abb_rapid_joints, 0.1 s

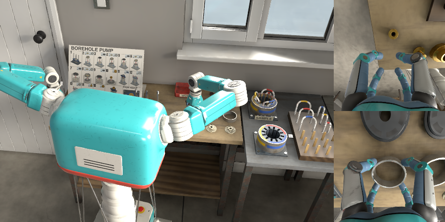R joints 85 60 -90 96 -87 70 1, 498 -262 22, 0 1 -100, -62 -79 -1, 71, tips 0 -44 123, 42 0 123, 0 41 123, -42 0 123. L joints 81 109 -96 138 -91 64 6, 287 418 60, -1 0 -100, 79 -62 0, 42, tips 0 28 123, 27 0 123, 0 -28 123, -27 0 123. Torso joints 324. Camera -933 -469 1247, 74 18 -65, 25 -97 2
T_ROB_R: MoveAbsJ [85.2,59.6,-90.2,96.1,-87.3,69.8,1.3], vmax, fine, tool0;
T_ROB_R: g_MoveTo 70.9;
T_ROB_R: Set_thumb [0.0,-43.7,123.1];
T_ROB_R: Set_index [41.5,0.0,123.1];
T_ROB_R: Set_middle [0.0,40.7,122.8];
T_ROB_R: Set_ring [-41.9,0.0,123.1];
T_ROB_L: MoveAbsJ [80.8,109.2,-95.8,137.6,-91.4,64.3,6.0], vmax, fine, tool0;
T_ROB_L: g_MoveTo 42.1;
T_ROB_L: Set_thumb [0.0,28.0,123.0];
T_ROB_L: Set_index [27.3,0.0,123.3];
T_ROB_L: Set_middle [0.0,-27.5,123.3];
T_ROB_L: Set_ring [-27.3,0.0,123.3];
Set_torso [324.1];

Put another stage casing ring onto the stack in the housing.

T_ROB_R: g_MoveTo 51.8;
T_ROB_R: Set_thumb [0.0,-11.3,113.0];
T_ROB_R: Set_index [-1.7,0.0,104.4];
T_ROB_R: Set_middle [0.0,-1.3,104.8];
T_ROB_R: Set_ring [1.2,0.0,104.9];
T_ROB_L: g_MoveTo 42.4;
T_ROB_L: Set_thumb [0.0,27.7,122.3];
T_ROB_L: Set_index [27.7,0.0,123.4];
T_ROB_L: Set_middle [0.0,-27.9,123.4];
T_ROB_L: Set_ring [-27.7,0.0,123.4];
